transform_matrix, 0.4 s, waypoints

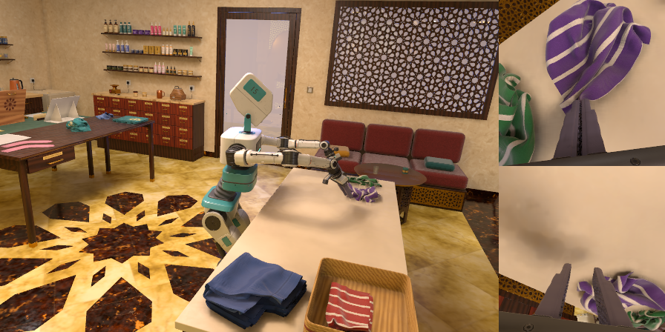R 700 -15 81, 51 34 -79, -55 84 1, 34. L 694 340 65, 55 -27 -79, -61 -78 -16, 2. Base. Camera 438 -2085 857, -15 94 -30, 98 18 5
right matrix: -0.665 -0.545 0.511 0.700 -0.426 0.838 0.340 -0.015 -0.614 0.009 -0.789 0.081; gripper: 0.034
left matrix: 0.569 -0.609 0.552 0.694 -0.569 -0.777 -0.270 0.340 0.593 -0.161 -0.789 0.065; gripper: 0.002
base: 0.000 0.000 0.000

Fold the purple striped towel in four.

right matrix: -0.664 -0.545 0.512 0.699 -0.425 0.838 0.341 -0.013 -0.615 0.009 -0.788 0.081
left matrix: 0.530 -0.660 0.532 0.717 -0.605 -0.734 -0.307 0.289 0.593 -0.159 -0.789 0.066; gripper: 0.003
base: 0.000 0.000 0.070
